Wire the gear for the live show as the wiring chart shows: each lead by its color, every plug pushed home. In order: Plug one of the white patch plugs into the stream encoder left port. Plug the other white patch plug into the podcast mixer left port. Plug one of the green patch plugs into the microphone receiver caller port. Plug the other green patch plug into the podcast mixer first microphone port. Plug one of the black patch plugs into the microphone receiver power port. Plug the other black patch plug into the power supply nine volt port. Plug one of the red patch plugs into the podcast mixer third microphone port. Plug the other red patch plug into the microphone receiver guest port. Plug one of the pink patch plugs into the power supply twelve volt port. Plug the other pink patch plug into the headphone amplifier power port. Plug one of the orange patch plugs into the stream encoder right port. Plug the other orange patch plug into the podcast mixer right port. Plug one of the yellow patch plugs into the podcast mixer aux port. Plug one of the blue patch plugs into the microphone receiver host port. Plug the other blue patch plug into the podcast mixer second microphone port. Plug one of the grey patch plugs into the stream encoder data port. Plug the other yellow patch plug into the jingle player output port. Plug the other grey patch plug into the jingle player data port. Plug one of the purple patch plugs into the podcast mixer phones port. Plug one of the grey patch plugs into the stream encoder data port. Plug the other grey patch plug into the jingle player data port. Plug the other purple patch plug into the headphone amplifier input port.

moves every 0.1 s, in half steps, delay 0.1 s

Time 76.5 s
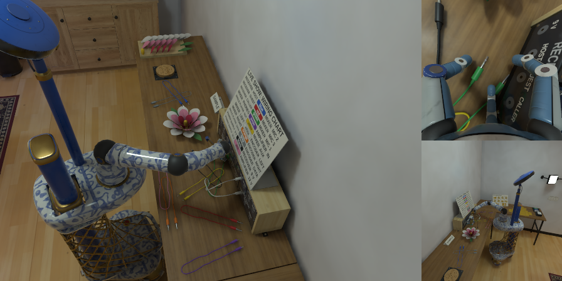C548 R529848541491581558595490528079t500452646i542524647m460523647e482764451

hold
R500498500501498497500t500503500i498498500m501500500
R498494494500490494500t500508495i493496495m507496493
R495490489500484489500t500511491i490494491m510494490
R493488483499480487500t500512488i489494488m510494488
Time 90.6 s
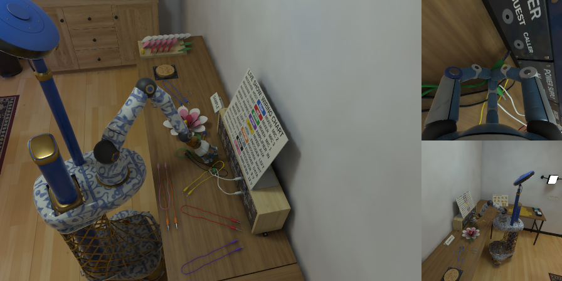C548 R525845531562578511554469422000t500491633i506503630m493506634e442729532

hold
hold
R500498500
hold
R500498500
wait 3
R503498501
R507498501
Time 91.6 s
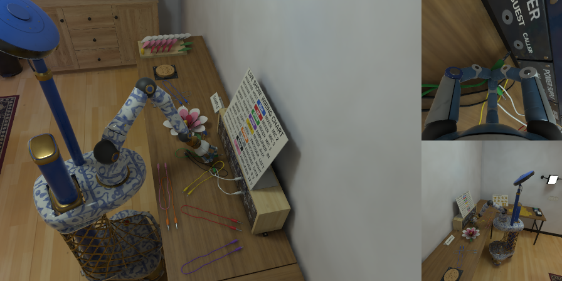C548 R525845531562578512554469422000t500491633i506503630m493506634e442728532

R510498502
R512498502498502501500e501504502
R512496502499502503500e499504503
R510496502
R510496502501502502500
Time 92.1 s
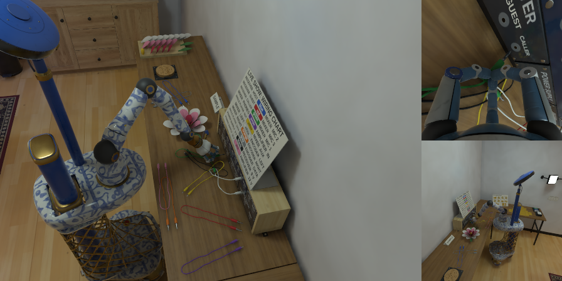C548 R528844532561579511554469422000t500491633i506503630m493506634e443729532

R510496502
R512496502500502500500e503502501
R510498502e500506506
R507500501e500506506
R506502500e502508504
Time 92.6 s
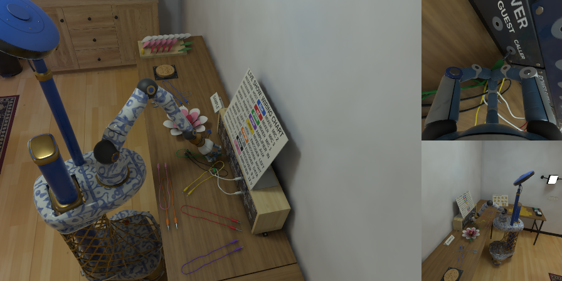C548 R531843532561579510553469421000t500491633i506503630m493506634e444729532

R506502500e502508504
R507502501e502506504
R507500501e502506504
R507500501e502504504
R505498502e501504502
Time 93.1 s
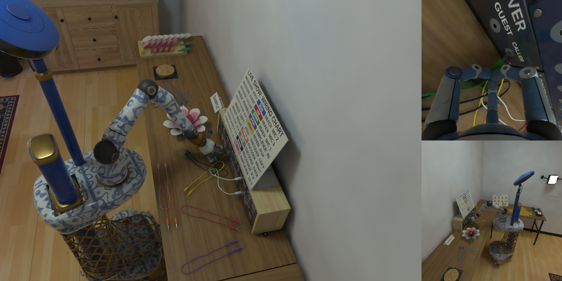C548 R532844532561579510553469421000t500491633i506503630m493506634e444731533

R504498500e500502500
hold
hold
hold
R503500501498500501500
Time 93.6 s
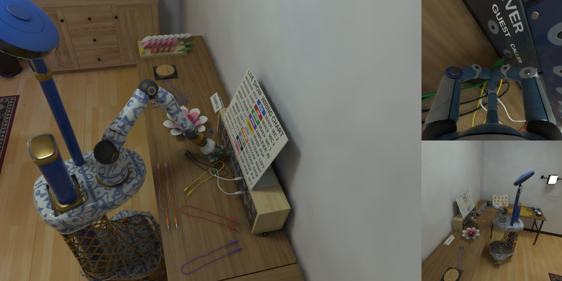C548 R533844533561579510553469421000t500491633i506503630m493506634e444731533

R507500501
R510500502
R512500504501500502500t500509494i493496495m511491490
R515500505t500510493i491495494m513491489
R517500504t500511492i490495493m514490488
